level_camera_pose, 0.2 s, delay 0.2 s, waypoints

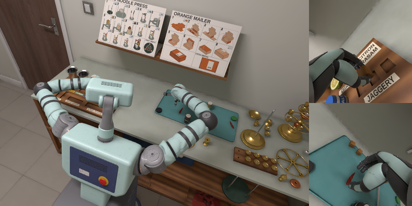R 239 934 966, 0 100 0, 40 0 91, 37, tips 13 15 105, 18 64 105, 3 64 105. L -243 978 1043, 0 100 0, -36 0 -93, 23, tips 14 -21 104, 18 -57 105, 3 -57 105. Base. Camera 1056, 7 70 71, 100 -9 0
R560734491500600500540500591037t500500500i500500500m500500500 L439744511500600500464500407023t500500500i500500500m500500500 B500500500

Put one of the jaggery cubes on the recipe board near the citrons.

R559733491500600500540500591037 L439747511500600501465501406008t501488497i500508498m500504499
